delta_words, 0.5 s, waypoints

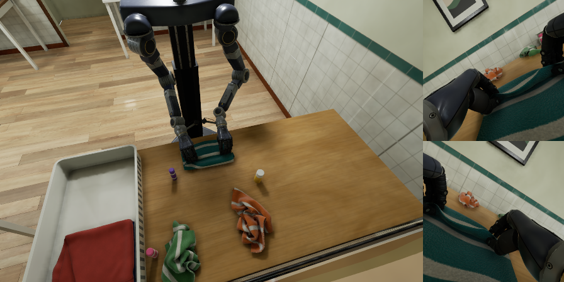R -101 899 546, 33 76 -56, 20 -63 -75, 4, tips 18 35 123, 22 54 126, 3 54 126, -13 56 123, -29 58 111. L 48 898 585, -1 76 -65, -20 64 74, 4, tips 16 -35 123, 20 -54 126, 3 -54 126, -13 -56 123, -30 -57 111. Base. Camera 1733, -1 80 59, 100 1 0

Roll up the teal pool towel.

R left 2 up 2 tipaway 8 tipleft 2 open 49t497477502i499526499m501526499r500525499l502524499 L up 2 tipaway 8 tipleft 2 open 48t499522501i501473499m501474499r501475499l502475498 B500500500
